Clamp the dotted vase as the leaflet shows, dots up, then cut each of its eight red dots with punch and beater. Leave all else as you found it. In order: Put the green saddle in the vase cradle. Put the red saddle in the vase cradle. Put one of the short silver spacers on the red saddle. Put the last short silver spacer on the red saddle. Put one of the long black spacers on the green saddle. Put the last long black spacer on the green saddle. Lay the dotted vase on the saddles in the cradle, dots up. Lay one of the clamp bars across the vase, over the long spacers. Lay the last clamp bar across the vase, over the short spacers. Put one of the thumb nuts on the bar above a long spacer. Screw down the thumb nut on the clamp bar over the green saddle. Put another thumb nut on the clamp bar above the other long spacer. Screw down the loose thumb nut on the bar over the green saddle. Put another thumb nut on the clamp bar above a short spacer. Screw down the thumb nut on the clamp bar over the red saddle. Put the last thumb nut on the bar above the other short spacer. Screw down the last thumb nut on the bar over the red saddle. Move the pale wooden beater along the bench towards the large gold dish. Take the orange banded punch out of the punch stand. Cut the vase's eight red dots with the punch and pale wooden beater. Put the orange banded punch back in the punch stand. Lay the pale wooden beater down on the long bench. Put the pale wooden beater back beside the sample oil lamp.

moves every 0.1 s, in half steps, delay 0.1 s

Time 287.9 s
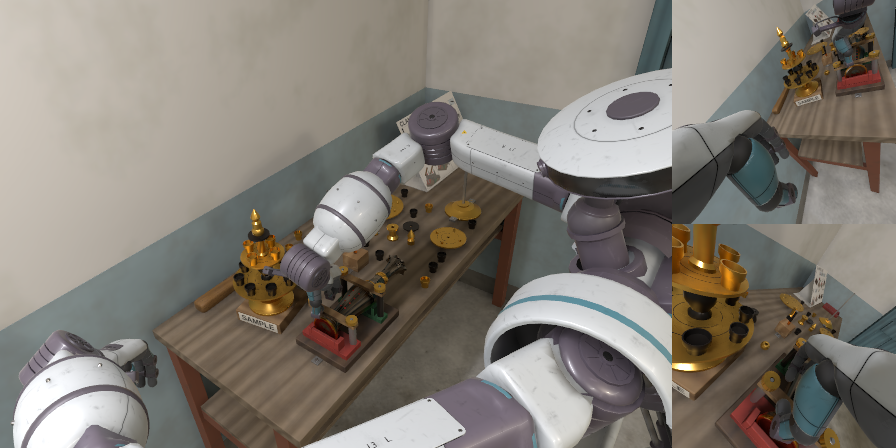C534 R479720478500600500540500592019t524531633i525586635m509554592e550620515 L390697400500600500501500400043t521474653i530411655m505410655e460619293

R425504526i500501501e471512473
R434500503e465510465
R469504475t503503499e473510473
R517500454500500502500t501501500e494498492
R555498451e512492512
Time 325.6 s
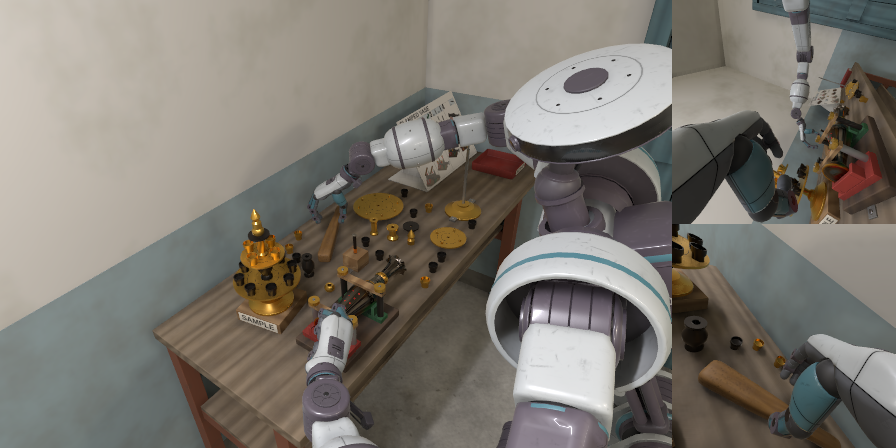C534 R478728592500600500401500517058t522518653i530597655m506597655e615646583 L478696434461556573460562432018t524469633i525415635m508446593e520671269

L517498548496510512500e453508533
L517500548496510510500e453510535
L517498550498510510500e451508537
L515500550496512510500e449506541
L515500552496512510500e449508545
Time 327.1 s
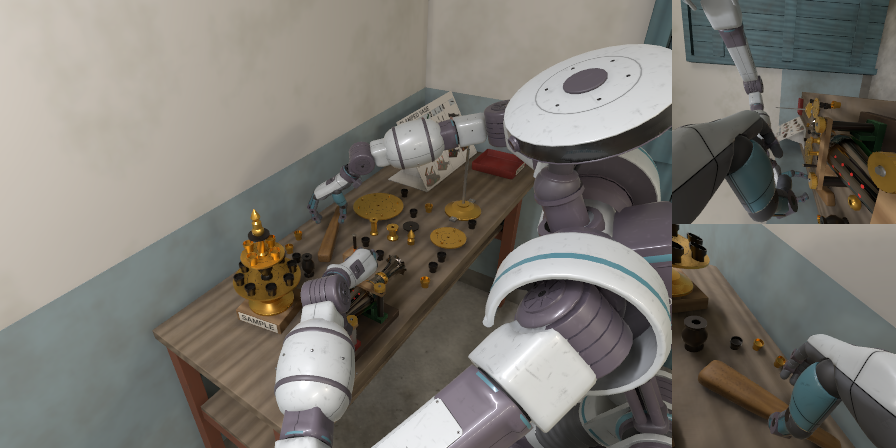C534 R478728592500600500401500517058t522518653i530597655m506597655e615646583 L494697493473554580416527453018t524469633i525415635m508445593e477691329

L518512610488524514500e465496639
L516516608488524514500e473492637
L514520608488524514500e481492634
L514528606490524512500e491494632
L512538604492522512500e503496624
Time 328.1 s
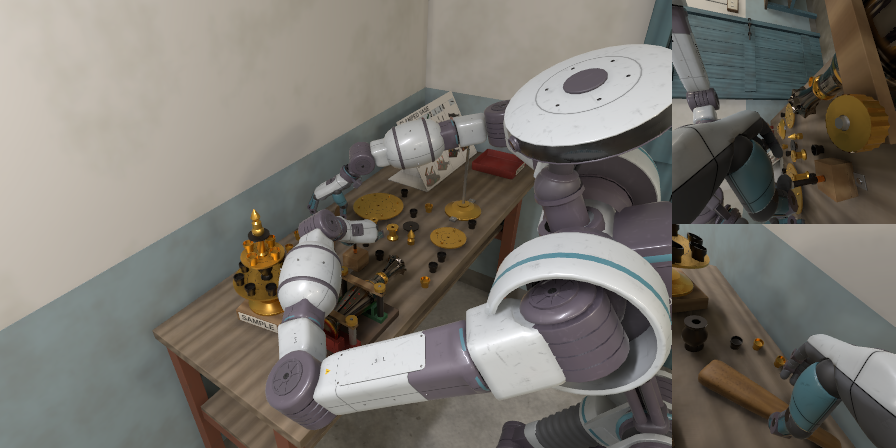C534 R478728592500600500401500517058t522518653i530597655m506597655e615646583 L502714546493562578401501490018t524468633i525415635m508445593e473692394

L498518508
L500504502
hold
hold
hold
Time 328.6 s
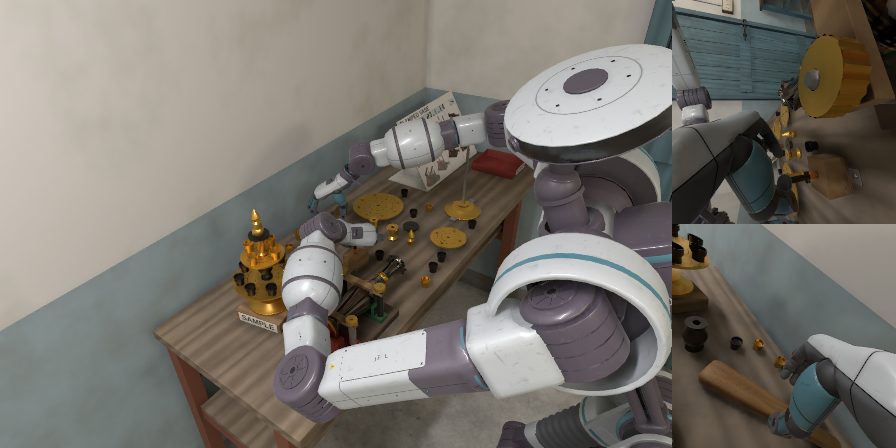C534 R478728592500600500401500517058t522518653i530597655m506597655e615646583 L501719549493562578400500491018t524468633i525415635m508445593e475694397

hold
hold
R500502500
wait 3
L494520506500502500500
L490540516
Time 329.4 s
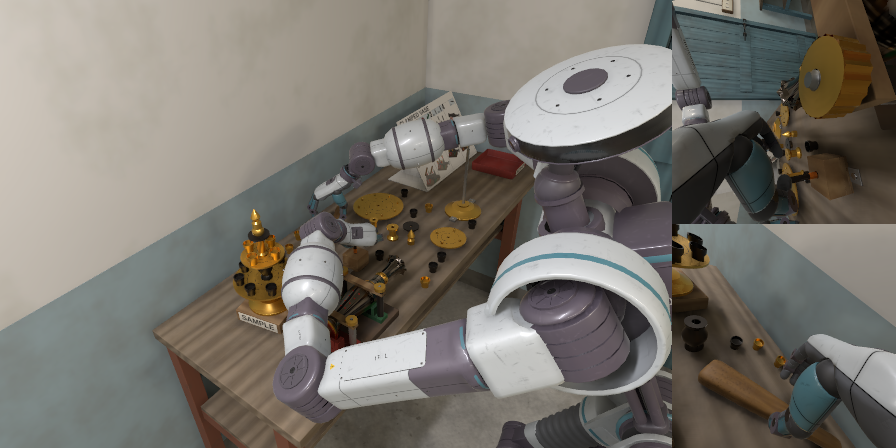C534 R478728592500600500401500517058t522518653i530597655m506597655e615646583 L501719549493562578400500491018t524468633i525415635m508445593e475694397

L489552524e516516522
L491548530e517512526
L493538528e515510526
L499524524e512506522
L498510514
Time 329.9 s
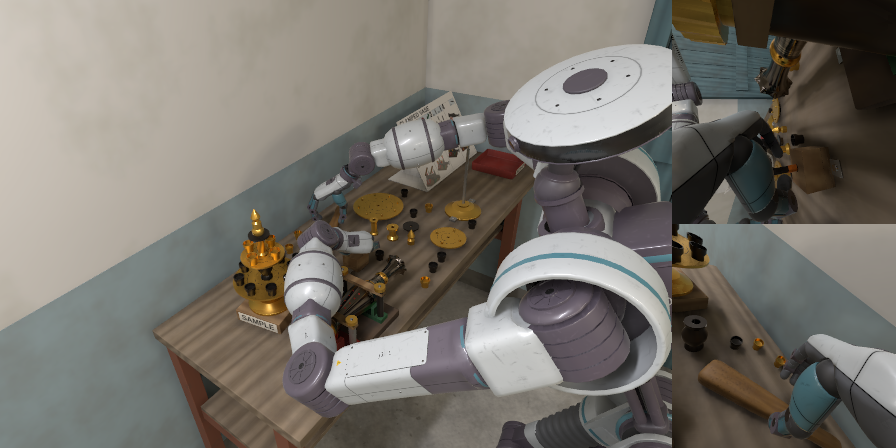C534 R478728592500600500401500517058t522518653i530597655m506597655e615646583 L499730555494562578400500492018t524468633i525415635m508445593e479698403

hold
Lm500500501
Lt500499500i500502500
Lt500495500i500505500
hold
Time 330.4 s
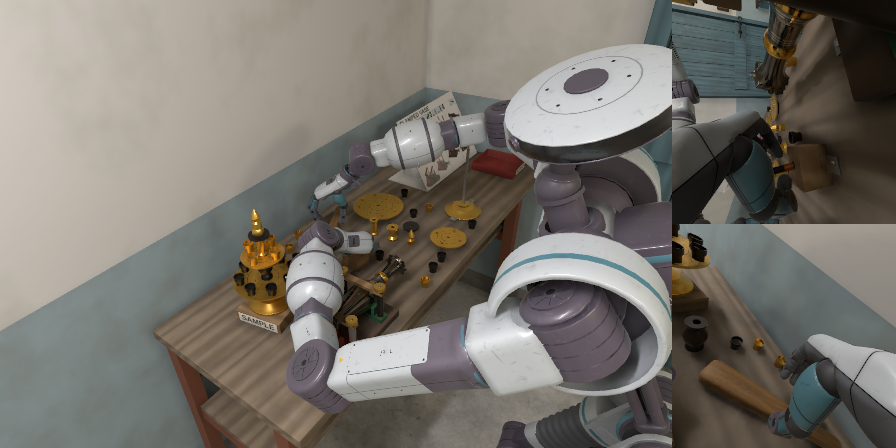C534 R478728592500600500401500517058t522518653i530597655m506597655e615646583 L499731557493562578400500492017t524468633i525416635m508445593e480698405

Li501505500
Lt500498500i501505500
L500500502500500500500i501505500
Lt500498500i500505500
Lt500497500i500505500
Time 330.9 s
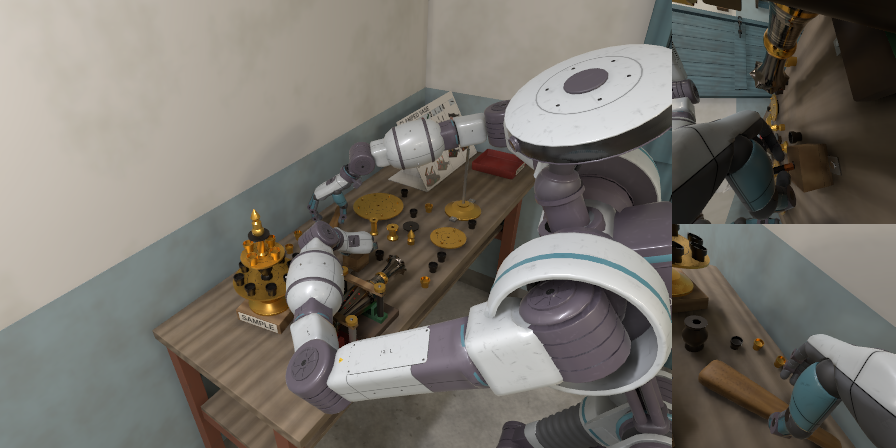C534 R478728592500600500401500517058t522518653i530597655m506597655e615646583 L499731557493562579400500491008t524463633i527423635m508445593e480698404

Lt500497500i500505500
Lt500496500i501505500
Lt500496500i501505500
Lt500501500i501505500
Lt500500499i500500499
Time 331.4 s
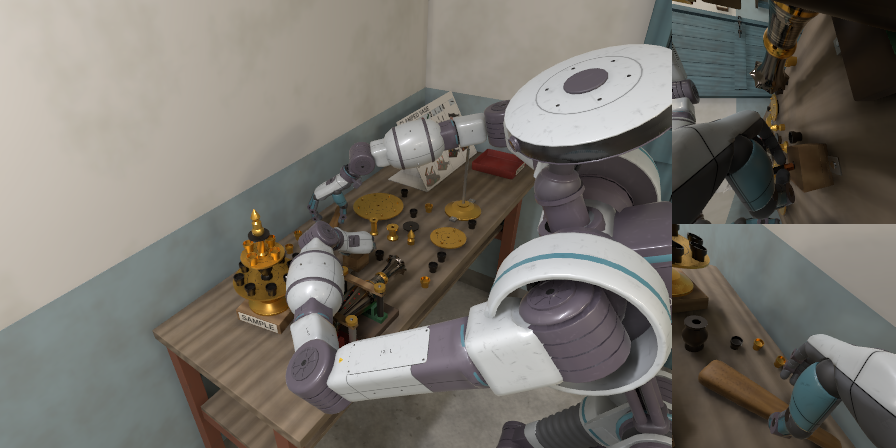C534 R478728592500600500401500517058t522518653i530597655m506597655e615646583 L499731557493561579400500491001t524459634i527431636m508445593e480698404

Lt500496498i500503498m500501498
Lt501489495i501508495m500501496
Lt502484493i503513493
Lm500500496
Lt501487495m500500496
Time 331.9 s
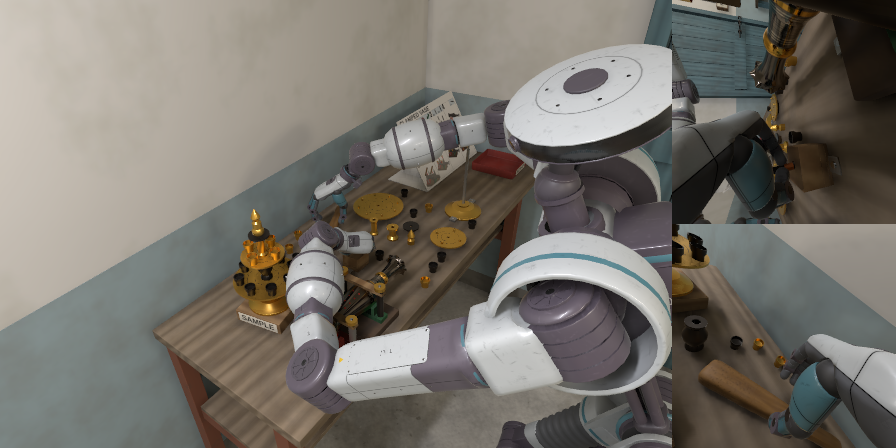C534 R478728592500600500401500517058t522518653i530597655m506597655e615646583 L499731557493561579400500491000t525457632i529433635m508446590e480698405

Lt501485493i494512492m500500496
Lt502485492m500500496
Li494511494m500500496
L500502502500500500500t504485492m500500496
L500500502
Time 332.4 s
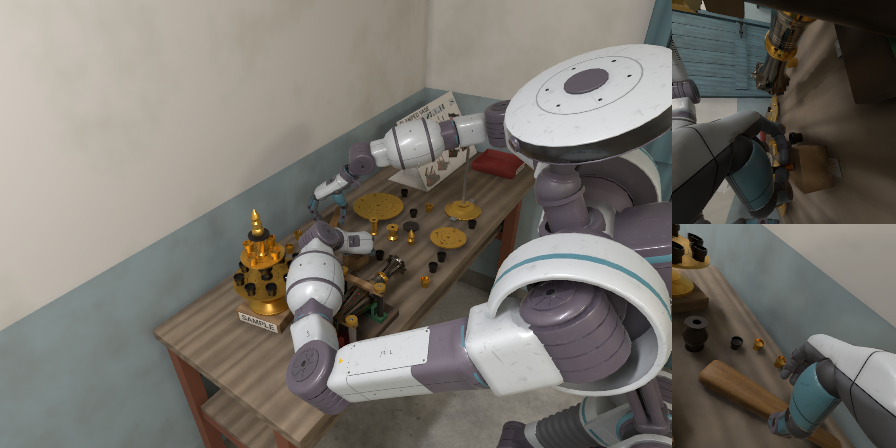C534 R478728592500600500401500517058t522518653i530597655m506597655e615646582 L499731557494562578400500491000t523457633i534434634m508446584e480698404

Li500514492m500499497
hold
hold
L500500500
hold
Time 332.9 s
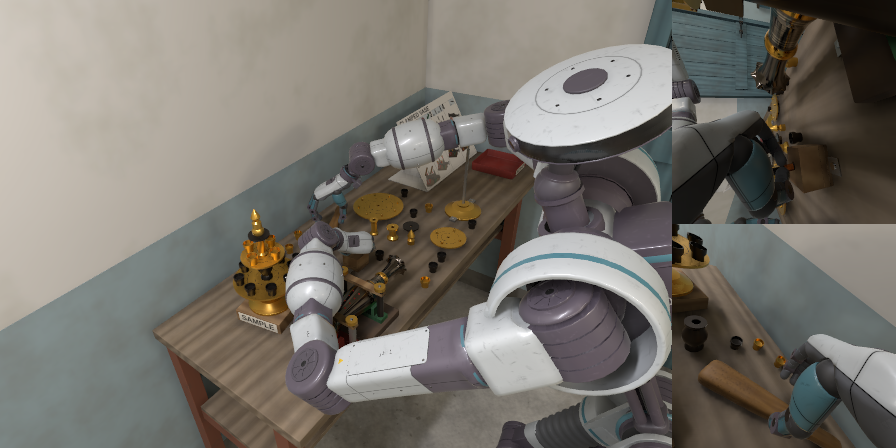C534 R478728592500600500401500517058t522518653i530597655m506597655e615646583 L499731557494562578400501491000t524457633i527433636m508445580e480698404

hold
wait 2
Lt502492496i502508495
Lt500499500i500501500
Lt500501500i500499500
hold
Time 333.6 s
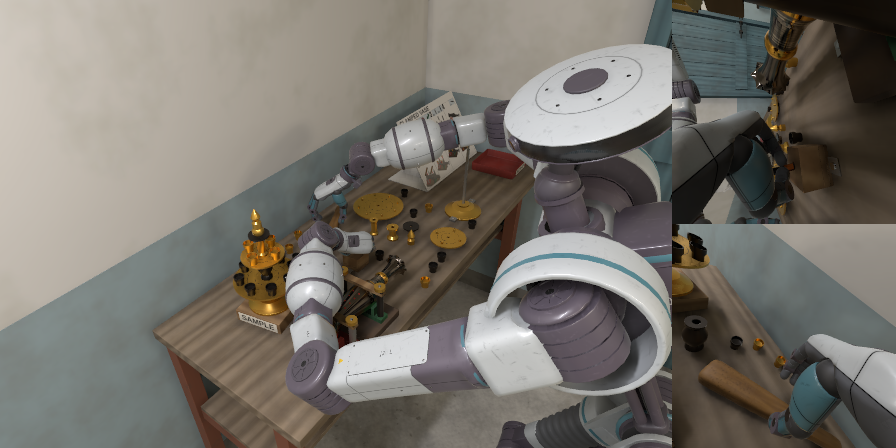C534 R478728592500600500401500517058t522518653i530597655m506597655e615646583 L499731557494562578400501491000t525457633i528433636m508445580e480698404

Lt500501500i500498500
Lt500502500
Lt500505500i499495500
Lt500510502i499490500m500501506
Lt500511501i498488499m500500507
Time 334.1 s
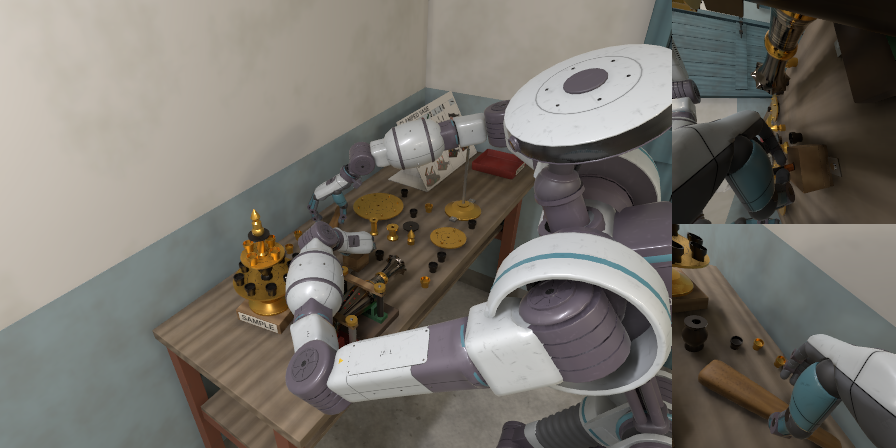C534 R478728592500600500401500517058t522518653i530597655m506597655e615646583 L499731557494562578400501491003t524461633i527429636m508445580e480698404

Lt500505500i499491499m500500507
Lt500500499m500500507
Lt500497499i500499500m500501506
L500502502m500500505
L500504506500500502500
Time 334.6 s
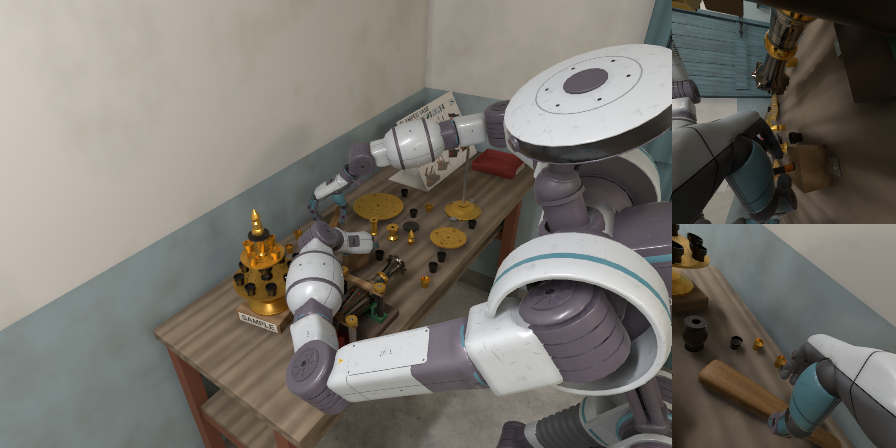C534 R478728592500600500401500517058t522518653i530597655m506597655e615646583 L499731557494562578400501491014t524466633i526418635m508446591e480698404

L498504508
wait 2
Lm500501502
Lt500498500i500503500m500501501
Lt500496500i501505500
L498502502500500500500t500496500m500500501
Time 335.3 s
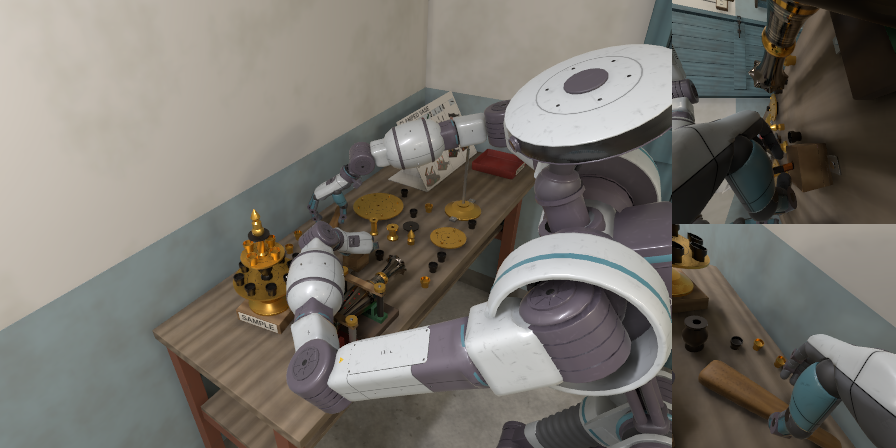C534 R478728592500600500401500517058t522518653i530597655m506597655e615646583 L499732557493561579400500491013t524465633i526419635m509446592e480698405

Li501505500
Lt500498500i500505500
Lt500498500i500505500
Lt499497500i500505500
Lt500497500i501505500
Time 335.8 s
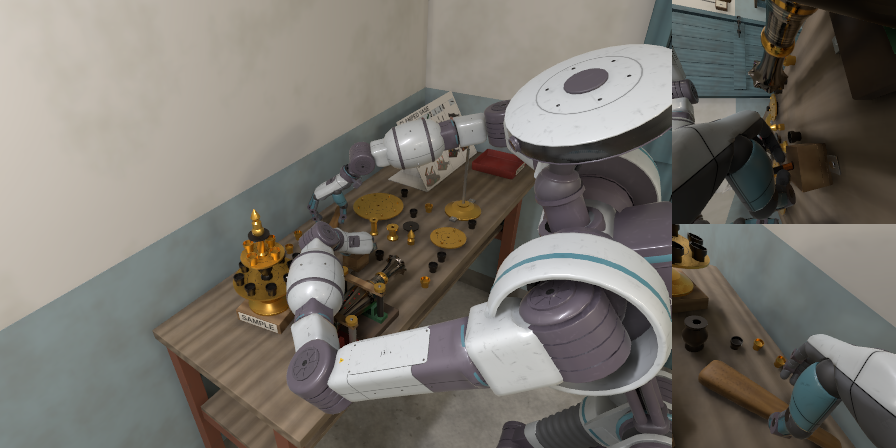C534 R478728592500600500401500517058t522518653i530597655m506597655e615646583 L499732557493561579400499491004t524461633i527427635m509446592e480698405

Lt500496500i501505500
Lt500501500i501505500
L500500504t500498499i500502499
Lt501492496i501506496m500500497
Lt502486494i502510493m500500496
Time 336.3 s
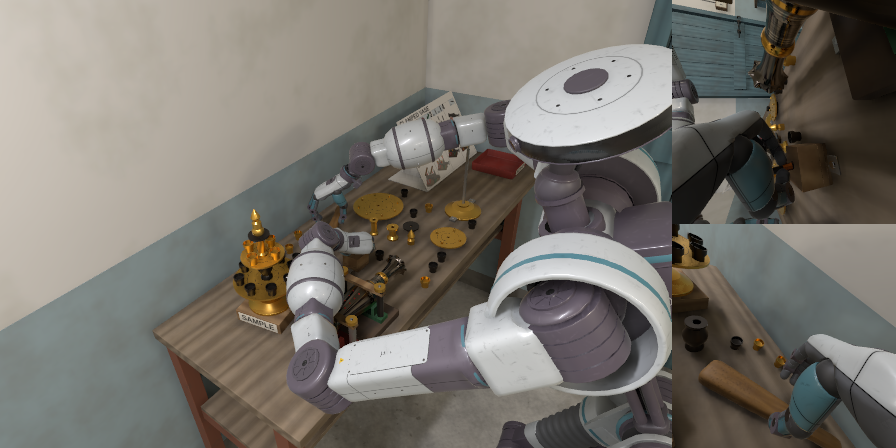C534 R478728592500600500401500517058t522518653i530597655m506597655e615646583 L499732557493561579400499491000t524460634i528432636m509446593e480698405

Lt502485493i503512493
Lt501484493i502513493m500500496
Lm500500496
L498504500t500485493i495514491m500500496
Lt500485493i495514490m500500496
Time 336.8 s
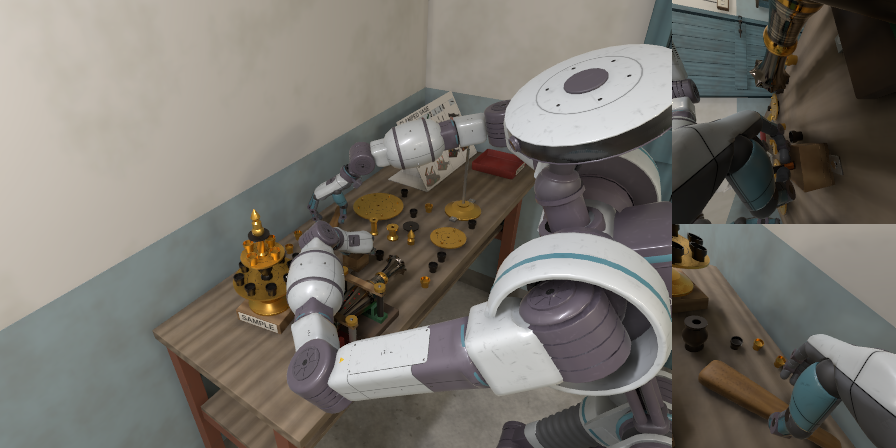C534 R478728592500600500401500517058t522518653i530597655m506597655e615646583 L499731558493561579400500491000t526457633i536433636m509445587e480698405

hold
R502510502 Lt503487494m500500496
R506532502
R508552502 Lm500500497
R504560500
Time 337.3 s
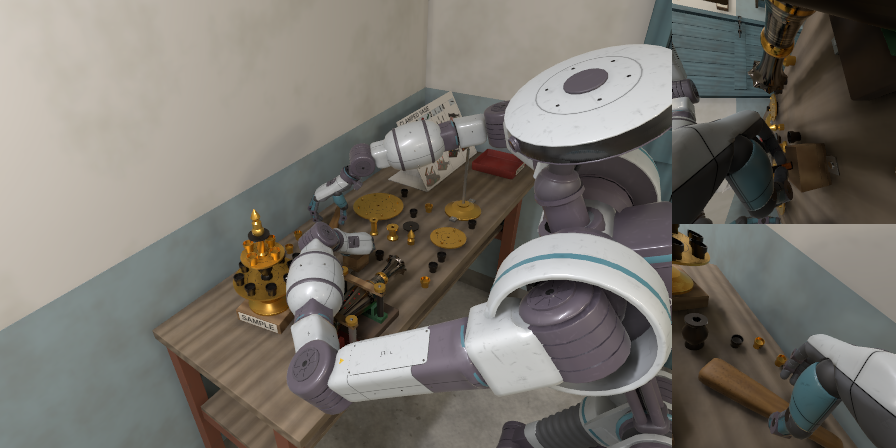C534 R479731592500600500401500517058t522518653i530597655m506597655e615647582 L499732557493561579400500491000t523456632i527432635m509445581e480698405

R500556502
R500548500 Lm500499499
R500532500502500500500
hold
R500502502500500500500
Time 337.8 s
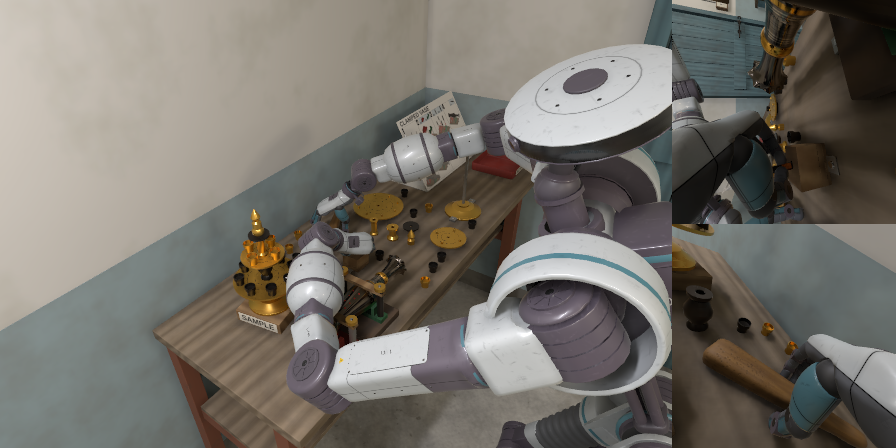C534 R479744592500600500401500517058t522518653i530597655m506597655e613652582 L499732557493562579400500491000t524456632i527432635m509444579e480698405

Rt500501500
hold
Rt499503500i500497500m500497500
Rt499505500i500495500m500495500
hold
Rt500505500i500495500m500495500
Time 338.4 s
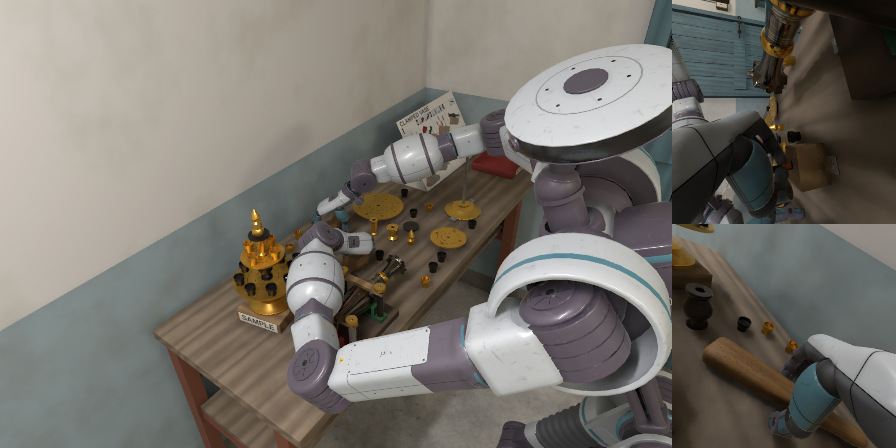C534 R479744592500600500401500517055t521519653i530595655m506594654e613652582 L499732557493561579400500491000t524456632i527432635m509444579e480698405

Rt500504500i500495500m500495500
Rt500504500i500495500m500495500
Rt500505500i500495500m500495500
Rt500505500i500495500m500495500
Rt500505500i500495500m500495500
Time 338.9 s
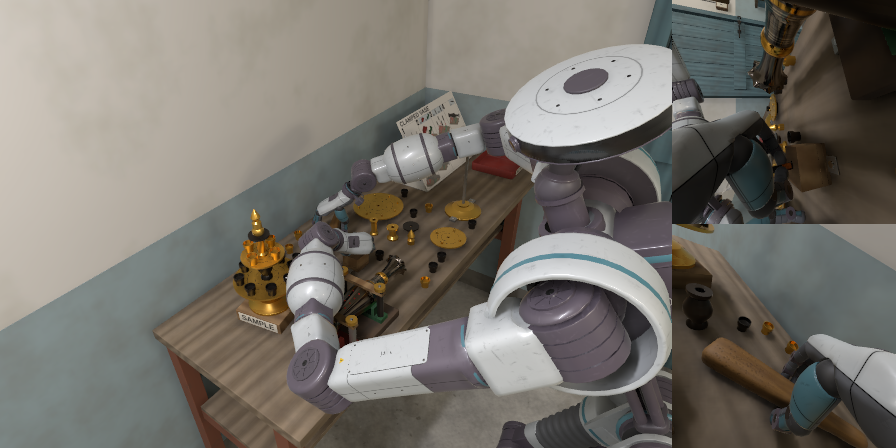C534 R479744592500600500401500517043t521524653i530588655m506587655e613652582 L499732557493561579400500491000t524456632i527432635m509444579e480698405

Rt500505500i500501500m499500500
Rt500506500i500502500m500502500
Rt500506500
Rt500507500m500501500
Rt500506498i500496499m500498499
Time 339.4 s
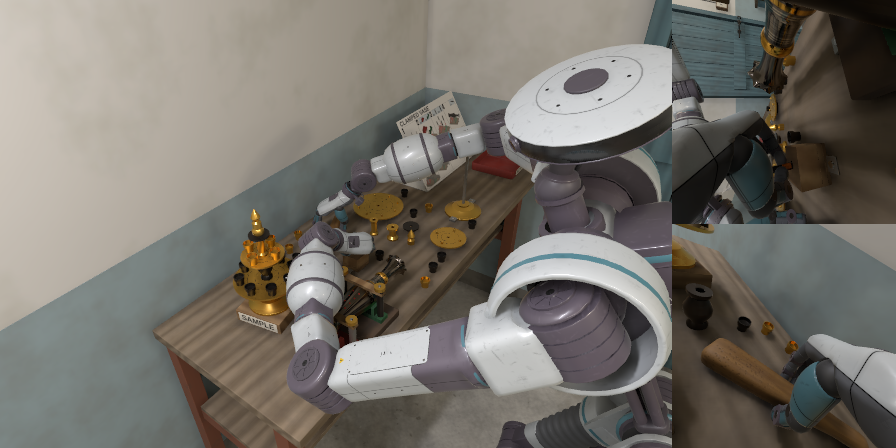C534 R480744592500600500401500517037t521529654i530587655m506586655e613652582 L499732557493561579400500491000t524456632i527432635m509444579e480698405

Rt501515496i500490498m500494498
Rt502523493i500484496m500491497
Rt503525493i500483496m500491498
R500504500t503525493
hold
Rm500492497
